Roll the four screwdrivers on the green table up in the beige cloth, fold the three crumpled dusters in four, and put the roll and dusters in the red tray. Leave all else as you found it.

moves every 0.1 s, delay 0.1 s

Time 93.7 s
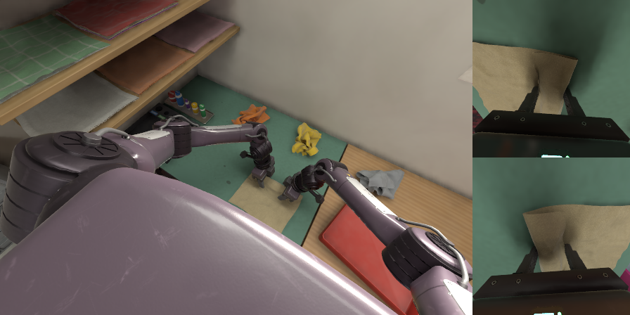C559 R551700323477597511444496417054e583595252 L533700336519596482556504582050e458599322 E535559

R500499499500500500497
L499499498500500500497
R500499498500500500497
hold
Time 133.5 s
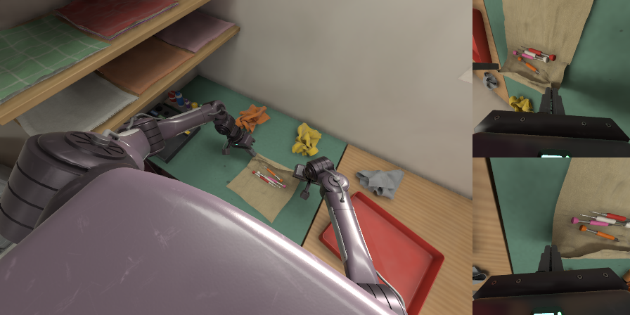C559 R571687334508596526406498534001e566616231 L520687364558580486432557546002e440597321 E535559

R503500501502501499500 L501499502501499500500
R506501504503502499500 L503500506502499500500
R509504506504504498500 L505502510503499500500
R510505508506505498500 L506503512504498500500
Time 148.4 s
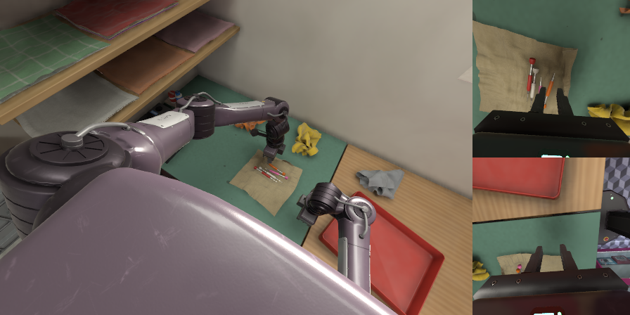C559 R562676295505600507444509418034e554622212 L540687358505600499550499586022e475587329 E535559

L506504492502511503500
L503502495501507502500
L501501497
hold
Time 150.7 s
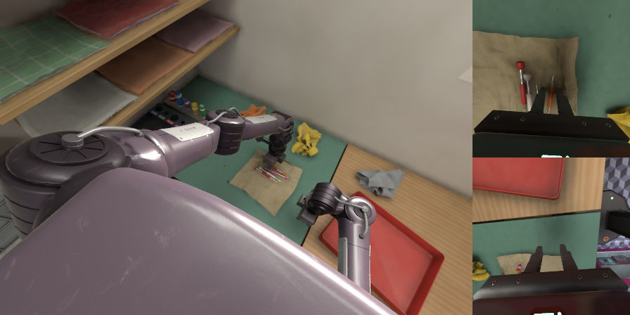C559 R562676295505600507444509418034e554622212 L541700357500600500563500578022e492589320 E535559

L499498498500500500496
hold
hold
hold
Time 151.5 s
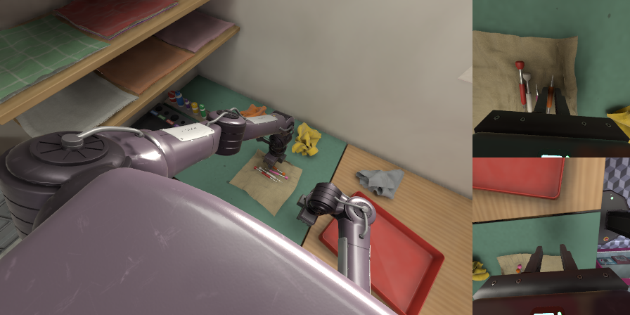C559 R562676295505600507444509418034e554622212 L541700357500600500563500578014e492589320 E535559

L498498498
L499498497500500500497
hold
hold
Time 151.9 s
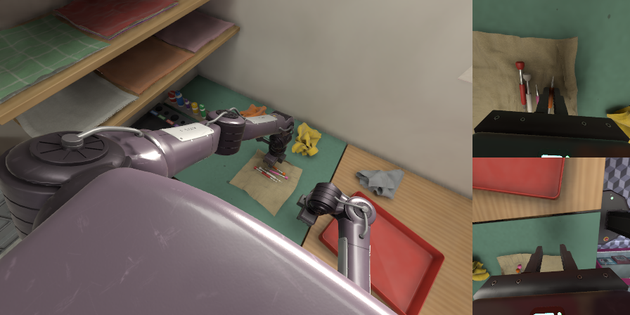C559 R562676295505600507444509418034e554622212 L541700357500600500563500578009e492589319 E535559

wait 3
L498498498
L497498497
hold
hold
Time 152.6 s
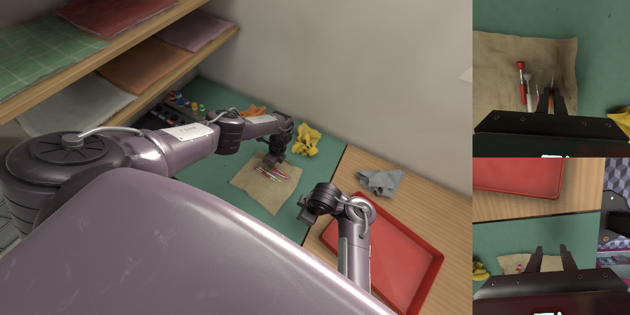C559 R562676295505600507444509418034e554622212 L541700357500600500563500578009e491589320 E535559

hold
L500496498
L502495497
L504494496
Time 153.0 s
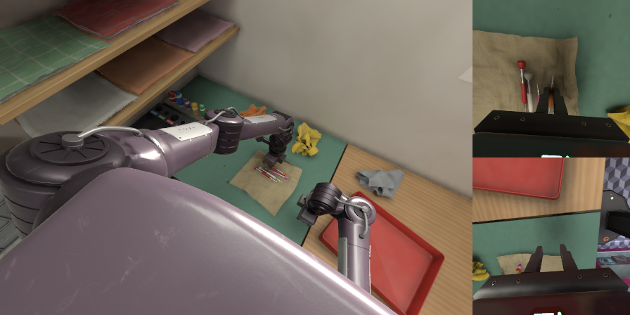C559 R562676295505600507444509418034e554622212 L542700357500600500563500578009e491589320 E535559

L505493495
L506493494
L506495493
L506495493
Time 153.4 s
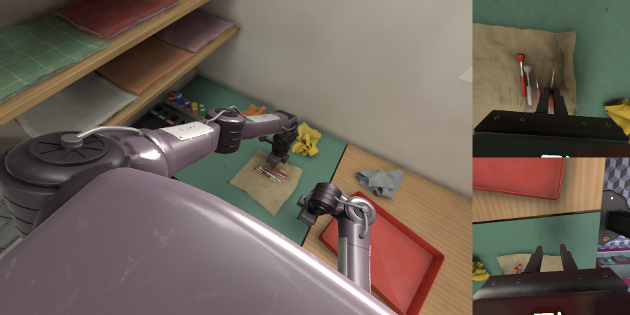C559 R562676295505600507444509418034e554622212 L545698355500600500563500578009e492589320 E535559

L506495493
L505494494
L503492495
L501490495
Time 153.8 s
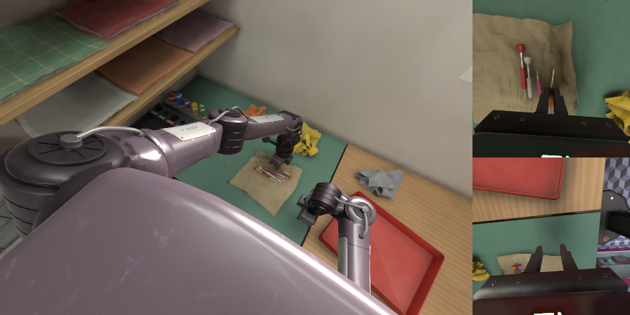C559 R562676295505600507444509418034e554622212 L548696353500600500563500578009e493588319 E535559

L499490495
L497490494
L496491494
L497493495
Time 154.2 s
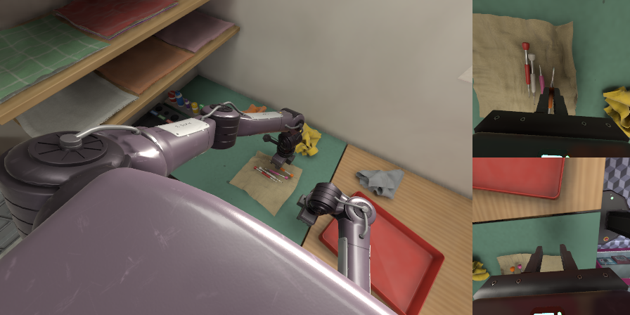C559 R562676295505600507444509418034e554622212 L548692352500600500563500578009e489588323 E535559

L498495497
hold
hold
hold
hold
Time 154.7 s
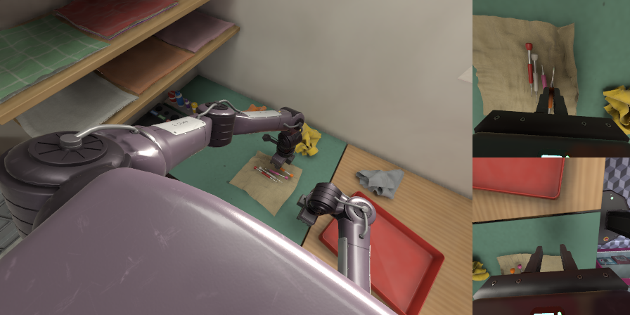C559 R562676295505600507444509418034e554622212 L547691351500600500563500578009e486587324 E535559

hold
L499499499
hold
L500499499
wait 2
L494498495
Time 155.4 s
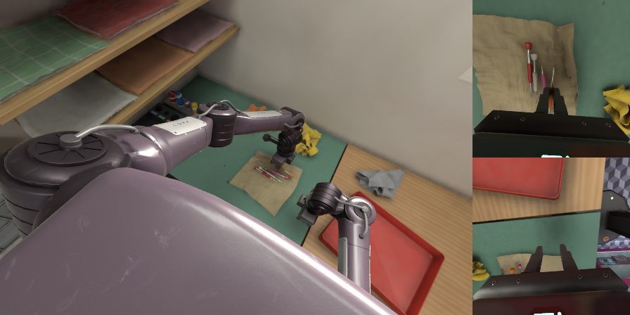C559 R562676295505600507444509418034e554622212 L547691351500600500563500578009e487587324 E535559

L488496490500499500500e484500508
L483496486
L480497483500499500500
L479498481500498500500
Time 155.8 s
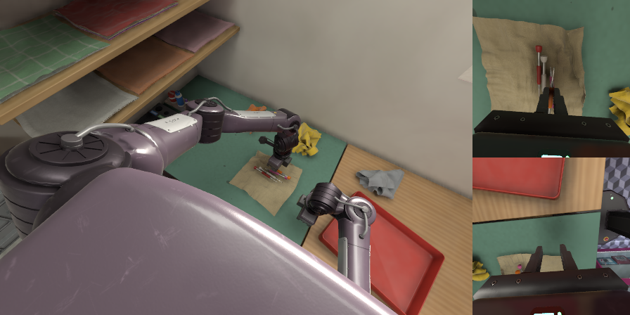C559 R562676295505600507444509418034e554622212 L542690347500600500562500578009e479588327 E535559

L480499481
R500499499 L480500481500498500500
L481502481
L481505481
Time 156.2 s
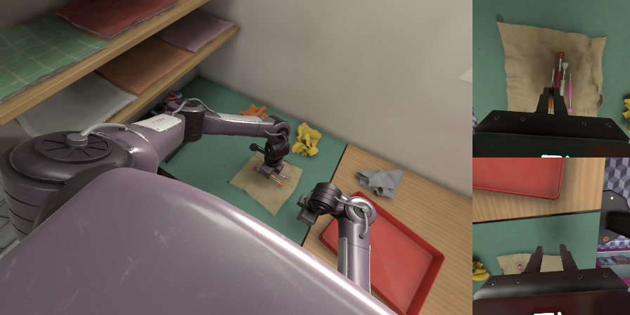C559 R562676295505600507444509418034e554622212 L533690339500600500560500580009e467590329 E535559

L482509483499499500500
L487515486
L492519491
L496516495
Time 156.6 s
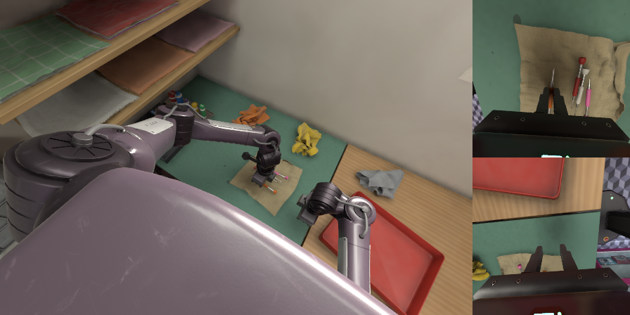C559 R562676296505600507444509418034e554622213 L527695332500600499559500581009e460593328 E535559

L498511498
hold
L500500499
hold
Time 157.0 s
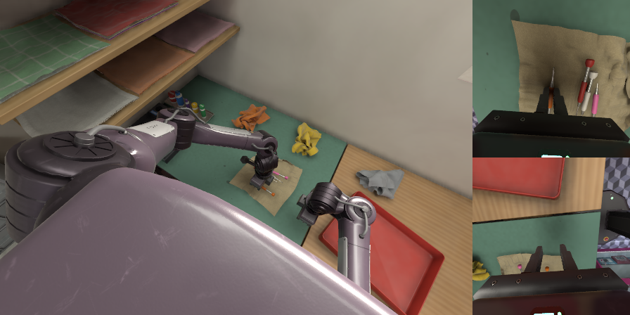C559 R562676296505600507444509418034e554622213 L526700332500600499559501581009e460595326 E535559

hold
hold
hold
L501499499
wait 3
L500499499501500500508
hold
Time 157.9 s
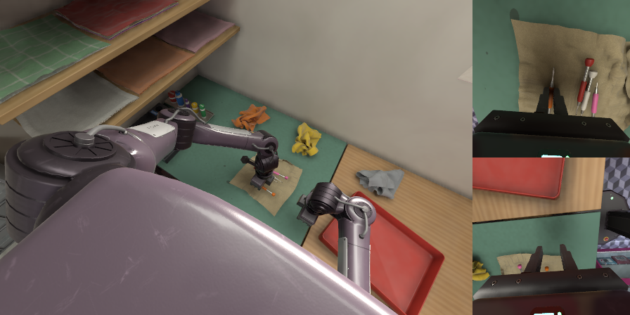C559 R562676296505600507444509418034e554622213 L527700332500600499559501581009e461595326 E535559

hold
hold
hold
hold
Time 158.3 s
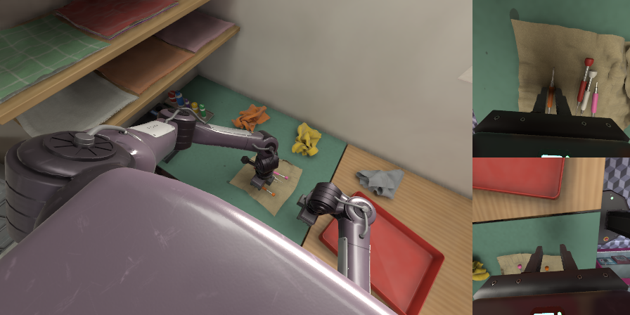C559 R562676296505600507444509418034e554622213 L527700332500600500559500581017e461595326 E535559

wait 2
L500492500
L501485501
L507481504500498500500
L512482508500497500500
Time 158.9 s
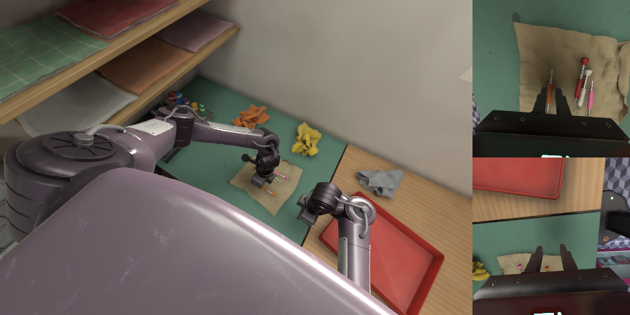C559 R562676296505600507444509418034e554622213 L527695332500600500559500581017e460594327 E535559

L519486512500497500500
L523492515500496500500
L524497516500496500500
L524500516500496500500
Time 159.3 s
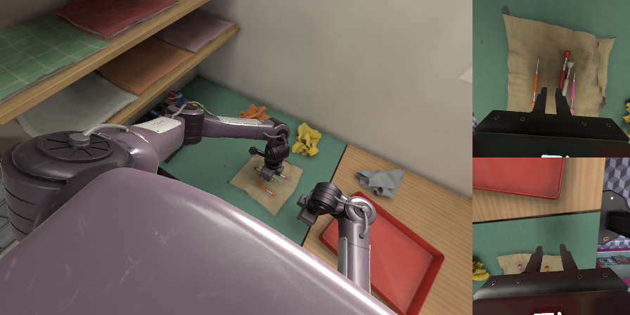C559 R562676296505600507444509418034e554622213 L536691339500600500554500584017e467592328 E535559

L524504514500495500500
L522507513500495500500
L516507509501497500500
L509504506
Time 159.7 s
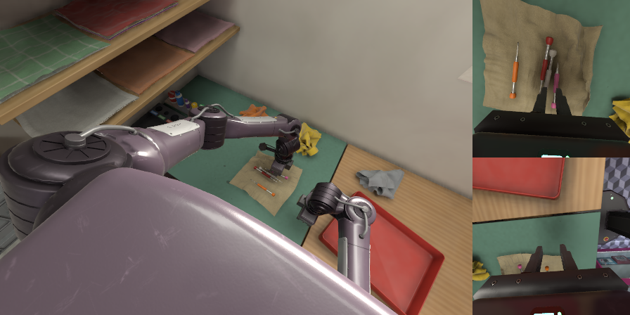C559 R562676295505600507444509418034e554622212 L545693345500600499549501587017e481591324 E535559

L503502502
L500500500500499500500
hold
hold
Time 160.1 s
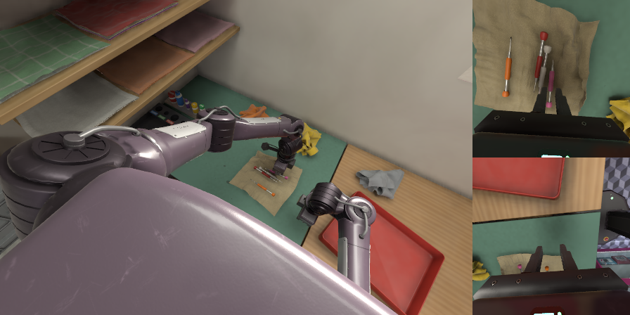C559 R562676295505600507444509418034e554622212 L548694347500600500547500588017e486590322 E535559

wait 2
L498499498
L497499498
hold
L499499499
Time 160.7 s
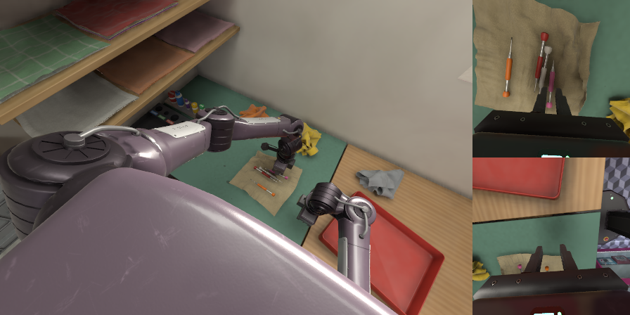C559 R562676295505600507444509418034e554622212 L547694346500600500547500588017e486590322 E535559

hold
hold
L499501499
L499503499
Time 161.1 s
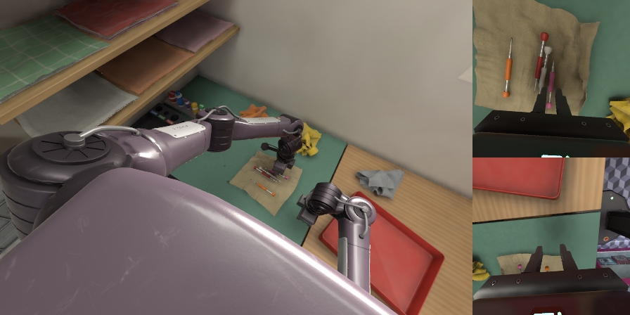C559 R562676295505600507444509418034e554622212 L547694347500600500547500588017e486590322 E535559

L499505498
L500507498
L500507498
L500507498
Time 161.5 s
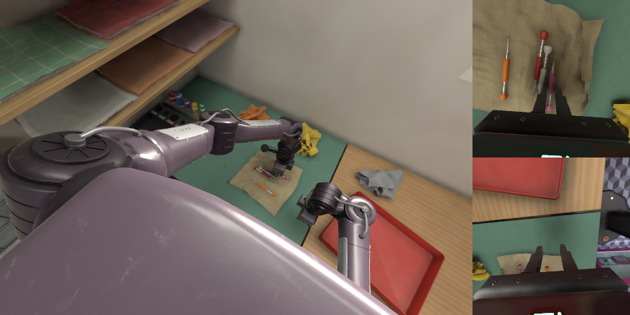C559 R562676295505600507444509418034e554622212 L548698346499600500547500588017e488591321 E535559

L499505499
L499502499
L499500499
hold
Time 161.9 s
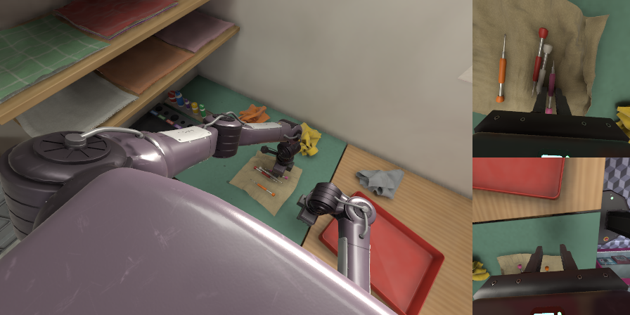C559 R562676295505600507444509418034e554622212 L548700346500600500547500588017e490592319 E535559

hold
L499499499500500499496
hold
hold
